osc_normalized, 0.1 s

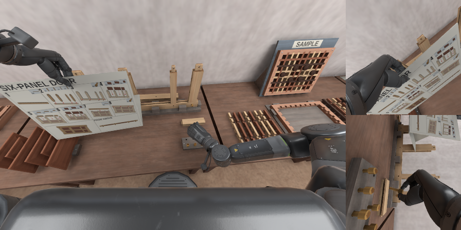R 374 -121 108, 79 -15 -60, 36 90 24, 3, tips 15 34 124, 16 59 125, 7 45 63, -10 43 56, -22 42 51. L 393 371 411, 0 0 -100, -100 -2 0, 0, tips 16 -40 124, 23 -54 125, 6 -51 125, -13 -49 121, -28 -51 109. Base. Head 0 55. Camera 62 1 676, 57 0 -82, 0 -100 0

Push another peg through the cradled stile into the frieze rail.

[0.024, 0.005, -0.008, 0.084, -0.004, -0.074, 1.00, 0.000, 0.000, 0.000, 0.000, 0.000, 0.000, 0.000, 0.000, 0.000, 0.000, 0.000, 0.000, 0.000, 0.000, 0.000, 0.000, 0.000, 0.000, 0.000, 0.000, 0.000, 1.00, 0.000, 0.000, 0.000, 0.000, 0.000, 0.000, 0.000, 0.000, 0.000, 0.000, 0.000, 0.000, 0.000, 0.000, 0.000, 0.000, 0.000, 0.000, 0.000, 0.000]
